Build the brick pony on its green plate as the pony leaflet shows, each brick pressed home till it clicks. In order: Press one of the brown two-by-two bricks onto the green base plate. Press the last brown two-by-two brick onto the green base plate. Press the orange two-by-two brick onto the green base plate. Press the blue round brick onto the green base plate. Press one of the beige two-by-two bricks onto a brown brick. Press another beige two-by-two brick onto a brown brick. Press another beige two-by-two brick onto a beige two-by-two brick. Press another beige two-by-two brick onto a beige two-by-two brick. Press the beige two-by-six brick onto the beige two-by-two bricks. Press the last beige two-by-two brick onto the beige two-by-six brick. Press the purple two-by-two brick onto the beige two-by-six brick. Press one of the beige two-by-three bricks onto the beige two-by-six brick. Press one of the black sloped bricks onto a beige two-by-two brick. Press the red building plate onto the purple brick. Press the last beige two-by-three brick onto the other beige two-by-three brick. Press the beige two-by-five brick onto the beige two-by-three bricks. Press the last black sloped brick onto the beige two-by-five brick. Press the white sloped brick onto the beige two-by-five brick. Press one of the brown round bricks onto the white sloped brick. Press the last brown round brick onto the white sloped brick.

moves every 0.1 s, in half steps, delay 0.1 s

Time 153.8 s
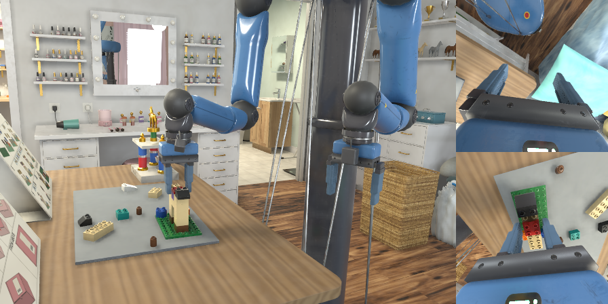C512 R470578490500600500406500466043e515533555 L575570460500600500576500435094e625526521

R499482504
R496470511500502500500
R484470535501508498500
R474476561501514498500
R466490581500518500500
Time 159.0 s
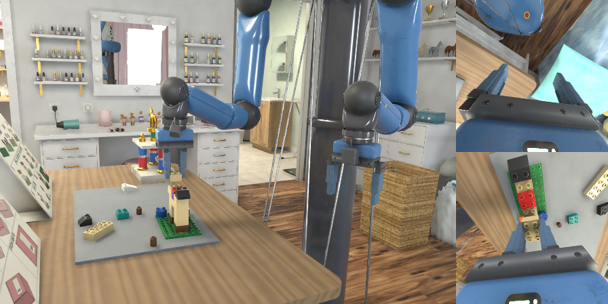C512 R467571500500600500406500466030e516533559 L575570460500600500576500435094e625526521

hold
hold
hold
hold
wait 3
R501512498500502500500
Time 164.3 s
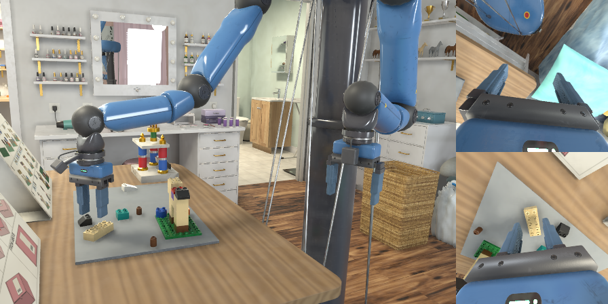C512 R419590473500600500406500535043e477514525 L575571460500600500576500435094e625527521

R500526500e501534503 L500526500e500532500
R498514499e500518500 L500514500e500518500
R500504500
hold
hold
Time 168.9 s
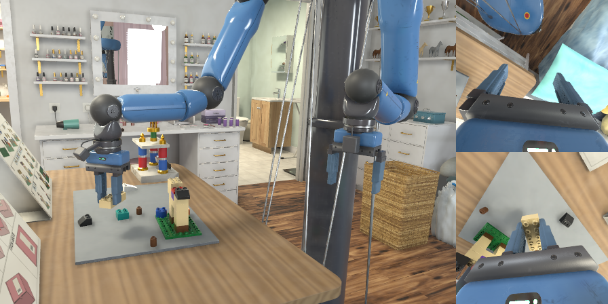C512 R435578482499600500401499512030e491517536 L575563460500600500576500435094e625519521

R597450555501460498500
R599452556501460498500
R597460555501460498500
R592472551501462498500
R576484542501468498500
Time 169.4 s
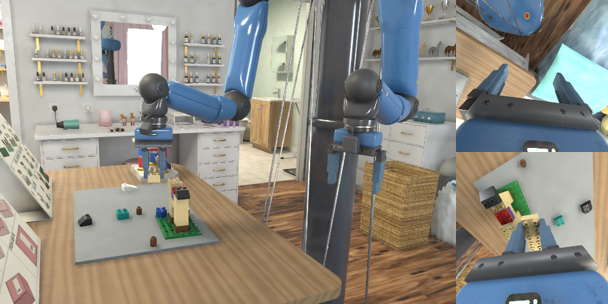C512 R459567495499600499402499478030e511526554 L575563460500600500576500435094e625519521

R553494529501476498500
R531502519503486499500
R514508508
R504508501500498500500
hold
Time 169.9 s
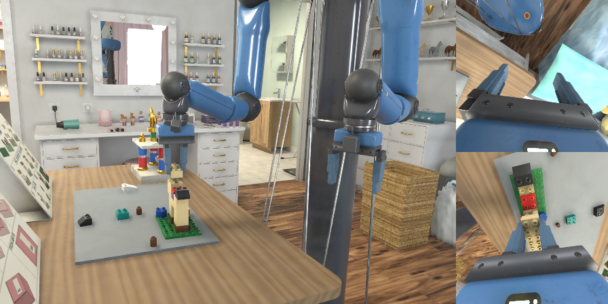C512 R467568500500600500406500466030e517526560 L575563460500600500576500435094e625519521

hold
hold
hold
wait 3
R500504500
R500508500
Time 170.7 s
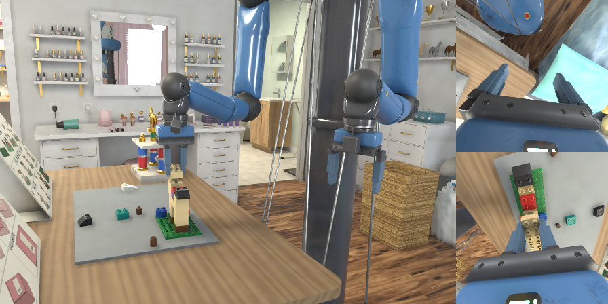C512 R467568500500600500406500467030e517526560 L575563460500600500576500435094e625519521

R500510500
R500508500
R500506500
R500504500
R500508500
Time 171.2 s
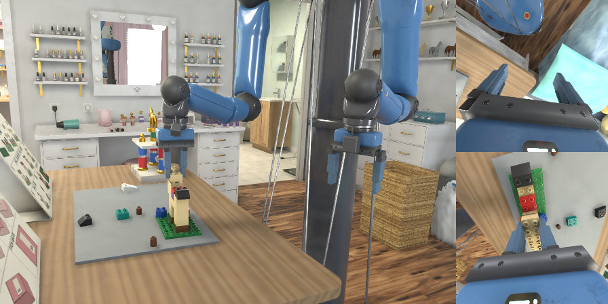C512 R467570500500600500406500466030e517526560 L575563460500600500576500435094e625519521

R500514500
R500522500
R500528500
R500526500
hold
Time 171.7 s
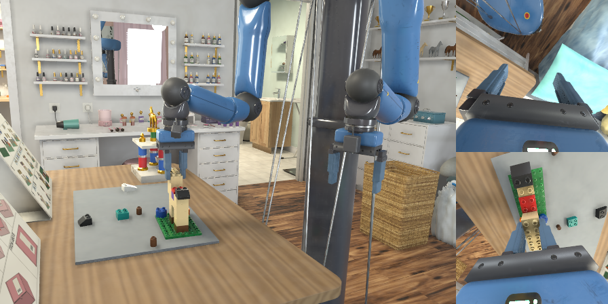C512 R467571500499600500406499467030e517526560 L576563461500600500576500435094e625519521

hold
R500512500
R500502500501500498513
R500500500
hold
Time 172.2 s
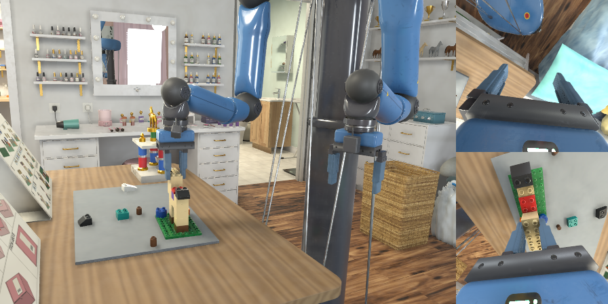C512 R467571500500600500406500466030e517527560 L575563460500600500576500435094e625519521

hold
hold
hold
R500496500
R500484500
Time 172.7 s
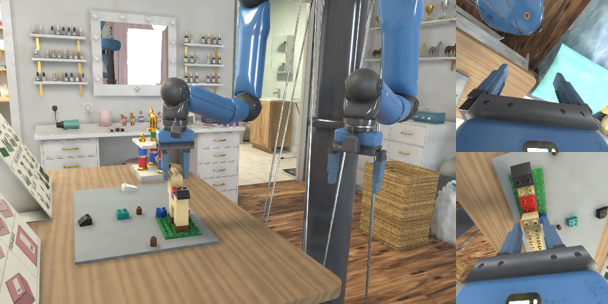C512 R467571500500600500406500467043e517526560 L575563460500600500576500435094e625519521

R500470500
R498464499
R494464500500496500500
R477476498500480500500
R457488496500462500500
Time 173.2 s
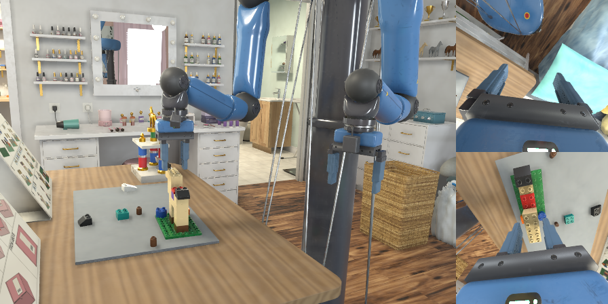C512 R464563500500600500408500460043e515526557 L575563461500600500576500435094e625519521

R434500494500444500500
R415512493500428500500
R409520492500420500500
R409524492500420500500
R407528492500420500500
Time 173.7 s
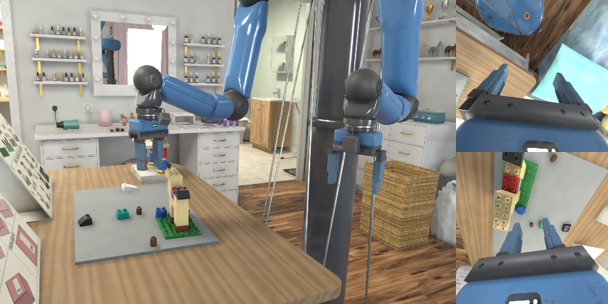C512 R442566498501600500452500412043e502523548 L575563460500600500576500435094e625519521

R409532492499420502500
R409536492499418502500
R409536492499420502500
R413534492499424502500
R422534491499430502500
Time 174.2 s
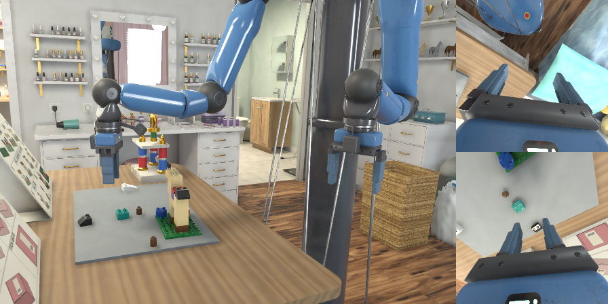C512 R419575496501600500519500402043e483515539 L575563460500600500576500435094e625519521

R440530494499448502500
R461524496499466502500
R482516497500482500500
R494510500500492500500
hold
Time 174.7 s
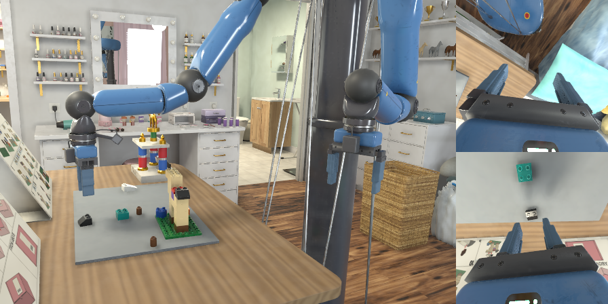C512 R407582495501600500553500415043e474509535 L575563460500600500576500435094e625519521

hold
hold
R500502500
R500510500e502512501 L500510500e500510500
R500526500e502528501 L500526500e500526500
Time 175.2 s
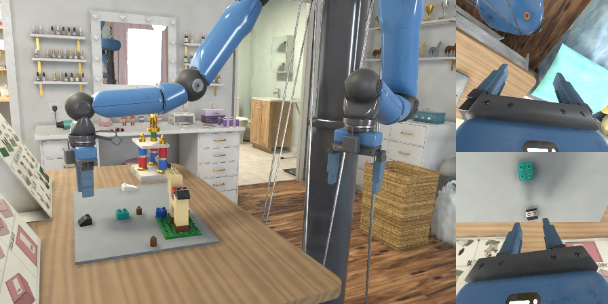C512 R407583495500600500553500415043e474510535 L575564460500600500576500435094e625520521

R502540501e502540501 L500540500e500538500
R501544498e500542500 L500544500e500540500
R501540498e500542500 L500540500e500542500
R500528500e502536501 L500528500e500534500
hold
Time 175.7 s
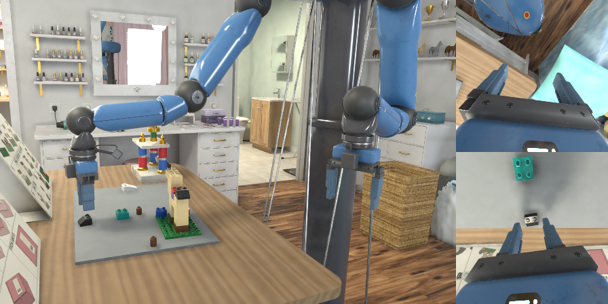C512 R407593495500600500553500415043e474520535 L575574460500600500576500435094e625531521

hold
hold
hold
hold
hold
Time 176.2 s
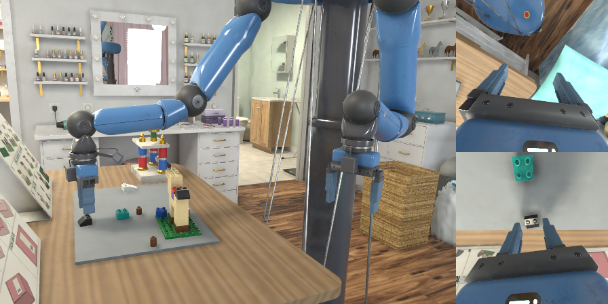C512 R407594495500600500553500415043e474521535 L575575460500600500576500435094e625531521

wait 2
R500506500
R499516502500502500500
R499526502
R498530499
R498526499
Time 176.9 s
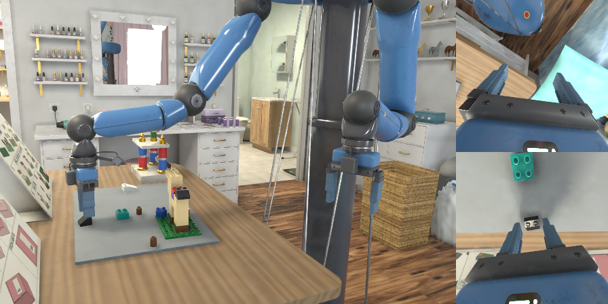C512 R407599495501600500552500415043e472519535 L575575460500600500576500435094e625531521

R500516500
R502508501
hold
hold
R500498500500500500460
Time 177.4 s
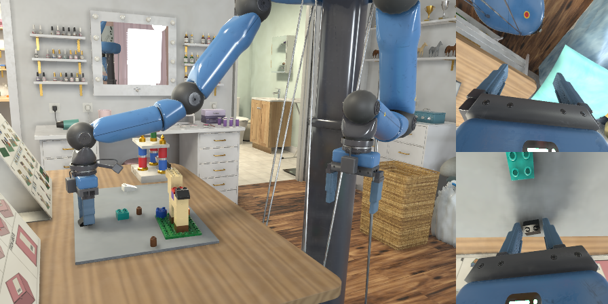C512 R407601495500600500552500415043e472519534 L575575460500600500576500435094e625531521

R500500500500500500460
R500500500500500500460
hold
hold
R500500500500500500469
hold
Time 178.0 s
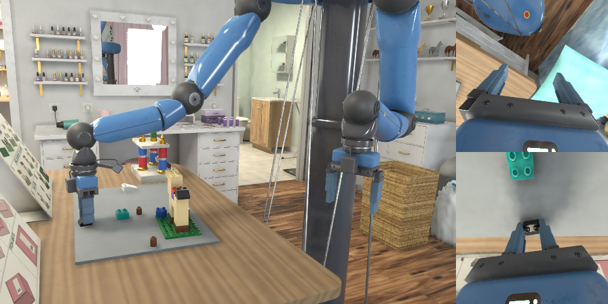C512 R407601495501600500552500415030e472519534 L575575460500600500576500435094e625531521

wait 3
R500494500 L500496500
R500482500e504486501 L500482500e500482500
R502466501e502468501 L500464500e500466500
R502454501e504460501 L500454500e500458500
R501450503e504462501 L502452501e498460499
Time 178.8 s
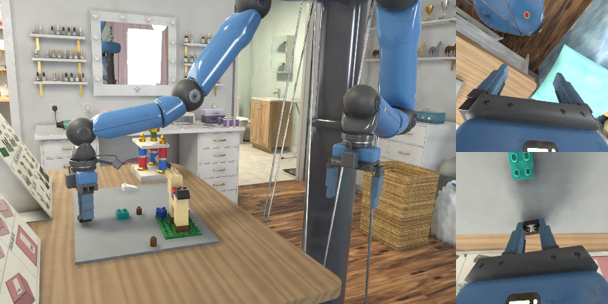C512 R407596495500600500552500415030e472513534 L575569460500600500576500435094e625525521

R499454502e502462501 L500456500e500460500
R498466499e498460499 L500464500e502460501
R500480500e497462497 L500478500e501464503
L500494500
R500500500
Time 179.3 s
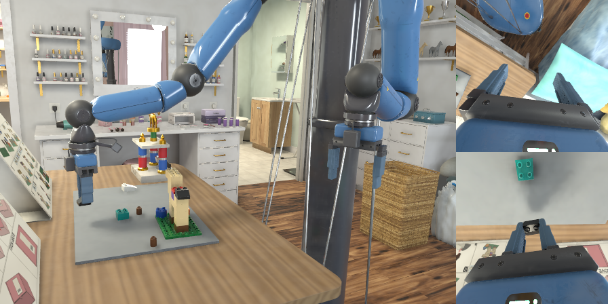C512 R407587495501600500552500415030e472504534 L575560460500600500576500435094e625516521

hold
hold
hold
R513484501499492502500
R532468500500480500500
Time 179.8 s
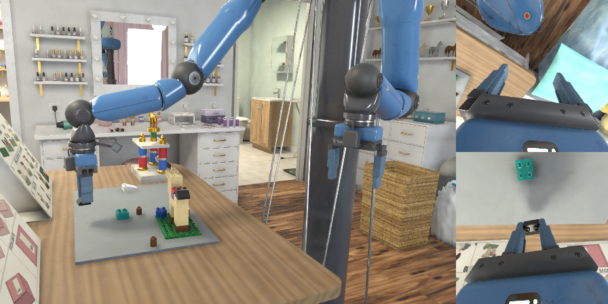C512 R408585495500600500555500416030e474506535 L575560460500600500576500435094e625516521

R562458501500462500500
R587452502500446500500
R608448504500434500500
R619442503501424498500
R625444504501420498500
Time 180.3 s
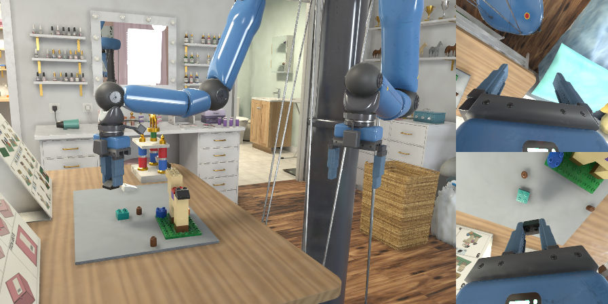C512 R435570495499600499593501463030e495518544 L575560460500600500576500435094e625516521

R626450502501420498500
R621460502501422498500
R614470504501426498500
R591484503501442498500
R564496501501460498500
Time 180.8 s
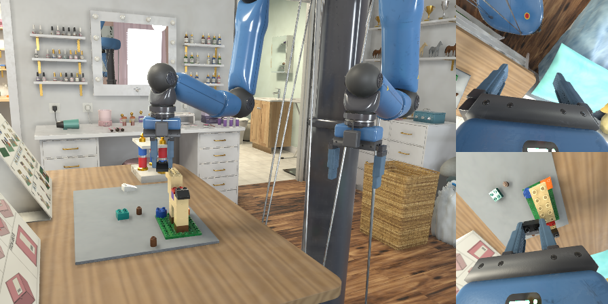C512 R465562496499600500597501526030e513523555 L575560460500600500576500435094e625516521

R537504499501476498500
R515508499501490498500
R503506499
hold
hold
